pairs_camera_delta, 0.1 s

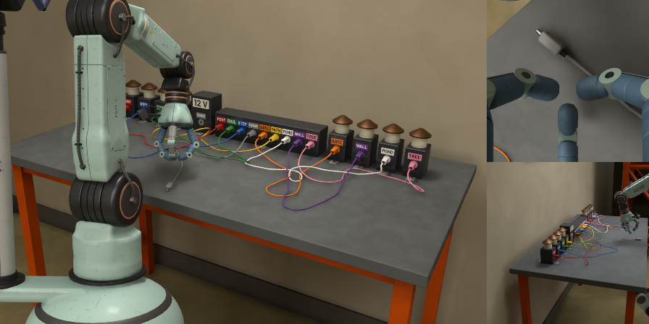R -181 -5 1404, -2 100 -1, 3 1 100, 18, tips 0 -17 133, 15 8 133, -15 9 133. Base. Camera 582, 2 -93 -37

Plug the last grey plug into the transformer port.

position x=-4 y=+15 z=-14 rotation rx=-4.5 ry=+5.1 rz=+3.1 grip=+1 thumb thumb_x=+0 thumb_y=+1 thumb_z=+0 index index_x=+0 index_y=+0 index_z=+0 middle middle_x=-1 middle_y=+0 middle_z=-1
